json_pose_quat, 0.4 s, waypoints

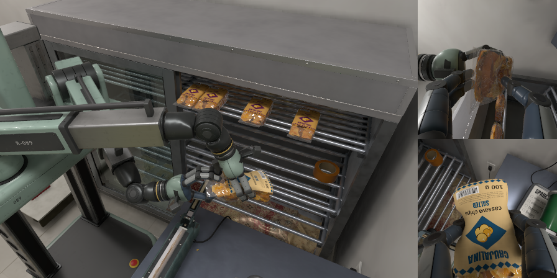R 722 103 295, 38 22 -90, 50 -87 0, 45, tips 0 -35 146, 12 27 147, -12 28 147. L 650 68 305, 89 38 25, 23 10 -97, 46, tips 0 33 145, 12 -31 147, -12 -30 147. Camera 865 -420 899, -35 69 -63, 89 45 0
{"right": {"position": [0.722, 0.103, 0.295], "rotation": [0.058, -0.941, -0.250, -0.218], "gripper": 0.045, "thumb": [0.000, -0.035, 0.146], "index": [0.012, 0.027, 0.147], "middle": [-0.012, 0.028, 0.147]}, "left": {"position": [0.650, 0.068, 0.305], "rotation": [0.661, -0.509, 0.337, -0.437], "gripper": 0.046, "thumb": [0.000, 0.033, 0.145], "index": [0.012, -0.031, 0.147], "middle": [-0.012, -0.030, 0.147]}}

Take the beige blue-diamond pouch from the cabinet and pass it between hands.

{"right": {"position": [0.730, 0.100, 0.267], "rotation": [0.051, -0.950, -0.217, -0.220], "gripper": 0.030, "thumb": [0.000, -0.033, 0.146], "index": [0.012, 0.025, 0.146], "middle": [-0.012, 0.025, 0.147]}, "left": {"position": [0.617, 0.147, 0.305], "rotation": [0.692, -0.532, 0.298, -0.385], "thumb": [0.000, 0.032, 0.145], "middle": [-0.012, -0.031, 0.147]}}
